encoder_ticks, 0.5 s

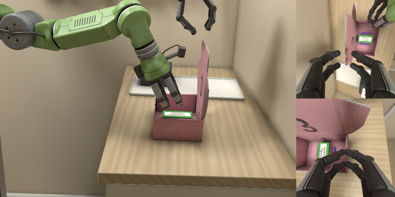R joints 16 -28 90 43 41 -97 107, 565 -278 113, 45 7 -89, -2 -100 -8, 0, tips 18 -8 146, 18 5 146, -18 6 146, -18 -7 146. L joints -35 57 37 20 33 -122 72, 644 -145 296, 32 -3 -95, -95 5 -32, 26, tips 18 21 146, 18 -21 147, -18 -21 147, -18 21 147. Torso joints 716. Base. Camera 480 -1280 481, 2 94 -34, 100 -1 3
2228,1732,3073,2540,2513,940,3261,0,18,-8,146,18,5,146,-18,6,146,-18,-7,146,1646,2695,2472,2280,2421,654,2863,26,18,21,146,18,-21,147,-18,-21,147,-18,21,147,716,0,0,2048

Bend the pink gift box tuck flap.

2225,1725,3077,2546,2512,939,3264,0,18,-6,145,18,1,145,-18,2,144,-18,-3,144,1647,2682,2488,2284,2427,646,2866,26,18,21,147,18,-21,146,-18,-21,147,-18,21,146,716,-3,4,2052
